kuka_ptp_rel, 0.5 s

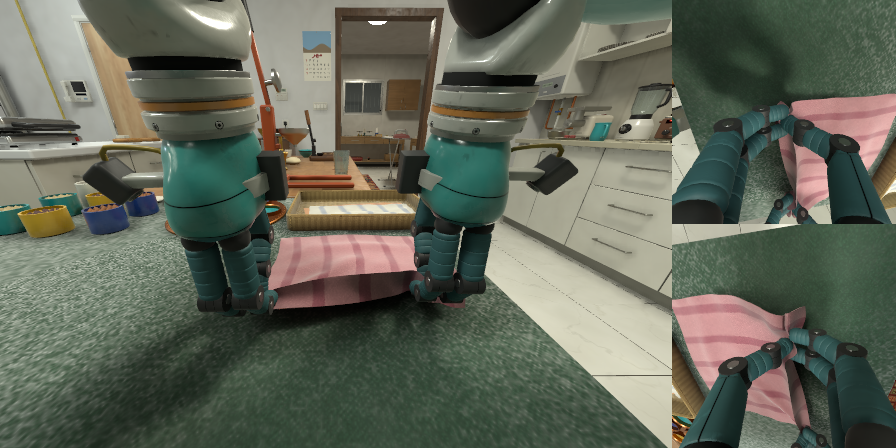R joints 103 57 -81 133 71 -84 -79, 395 -97 36, 20 0 -98, -98 0 -20, 0, tips 0 1 142, 12 13 144, -12 11 145. L joints 134 49 -113 135 -104 58 115, 366 75 37, 18 -1 -98, 98 0 18, 0, tips 0 5 141, 12 -3 143, -12 -2 144. Torso joints 397. Base. Head 0 22. Camera 190 0 180, 93 0 -38, 0 -100 0

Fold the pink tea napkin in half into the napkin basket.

R: PTP_REL {A1 -0.91, A2 -0.82, A3 -0.99, A4 3.35, A5 -3.18, A6 -1.15, A7 4.11}
R: SET_thumb({thumb_x 0.0, thumb_y -0.6, thumb_z 1.1})
L: PTP_REL {A1 -0.67, A2 -2.04, A3 -0.66, A4 3.28, A5 -4.67, A6 0.98, A7 6.80}
